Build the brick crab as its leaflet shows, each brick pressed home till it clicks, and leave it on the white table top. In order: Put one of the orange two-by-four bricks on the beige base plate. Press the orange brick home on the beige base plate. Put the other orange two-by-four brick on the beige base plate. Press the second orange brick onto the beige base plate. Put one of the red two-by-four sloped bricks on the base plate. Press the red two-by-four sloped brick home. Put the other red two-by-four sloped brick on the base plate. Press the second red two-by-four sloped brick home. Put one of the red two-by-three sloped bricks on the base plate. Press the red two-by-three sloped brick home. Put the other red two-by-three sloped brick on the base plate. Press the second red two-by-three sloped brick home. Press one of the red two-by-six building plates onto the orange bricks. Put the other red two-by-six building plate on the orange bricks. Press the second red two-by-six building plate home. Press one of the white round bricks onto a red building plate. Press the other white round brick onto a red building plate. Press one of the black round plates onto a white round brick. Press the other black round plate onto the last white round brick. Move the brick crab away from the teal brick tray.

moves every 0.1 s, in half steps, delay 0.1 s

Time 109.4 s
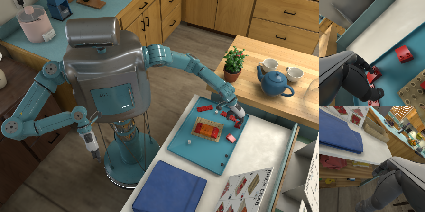C552 R409787408500600500534500406054t515500624i516595625m506543574e328740415 L587816467487599507411485542029t515484624i515423625m506456574e529764534

L479500473
L480500475
L485500482
L491500487
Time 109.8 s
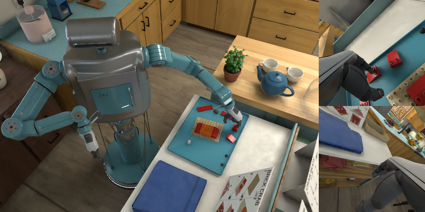C552 R409787408500600500534500406054t515500624i516595625m506543574e328740415 L583816462487599507411485542029t515484624i515423625m506456574e529766532

L497492492499500498500
L505484497498500497500
L517486493495500489500
L528494488493500483500
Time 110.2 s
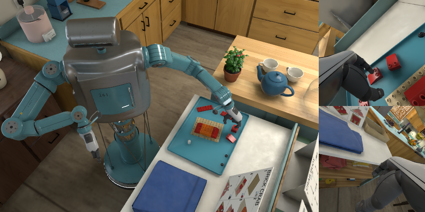C552 R409786408500600500534500406054t515500624i516595625m506543574e328740415 L584814461491599505410489542029t515484624i515423625m506456574e529766532

L528498488491500484500
L520500491494500487500
L511500495497500492500
hold
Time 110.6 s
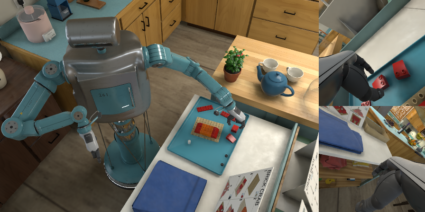C552 R409787408500600500534500406054t515500624i516595625m506543574e328740415 L589814458500600501410499543029t515484624i515423625m506456574e528767531

L500500500499500498500
hold
hold
L499506506500508500500
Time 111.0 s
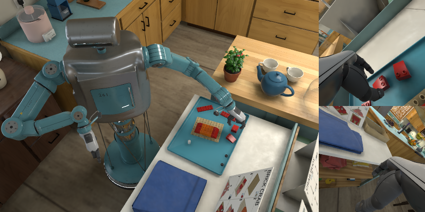C552 R409787408500600500534500406054t515500624i516595625m506543574e328740415 L589814458500600500410500543029t515484624i515423625m506456574e528768531

L500514510500514500500
L500520510500514500500
L499524506500508500500
L498524501e500498503
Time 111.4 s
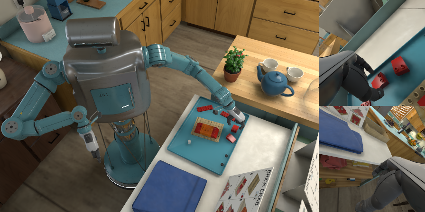C552 R409786408500600500534500406054t515500624i516595625m506543574e328740415 L589818460500600500414500550029t515484624i516423625m506456574e527767534

L500520500e501498502
L501512502
hold
hold
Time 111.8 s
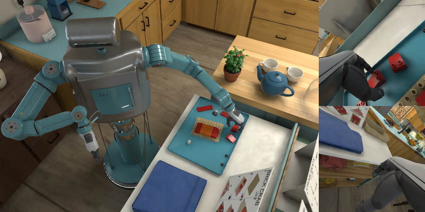C552 R409787408500600500534500406054t515500624i516595625m506543574e328740415 L589821460500600500414500550029t515484624i516423625m506456574e528767534

hold
Lt500495500i499504500
hold
Lt500495500i500504500
Lt500496500i500504500
Lt500496500i500504500
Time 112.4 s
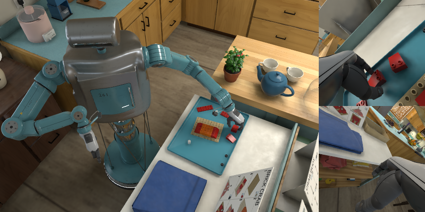C552 R409787408500600500534500406054t515500624i516595625m506543574e328740415 L589821460500600500414500550022t515479624i515427625m506456574e528767534

Li500504500
Lt500497500i500504500
Lt500496500i500504500
Lt500501500i501500500
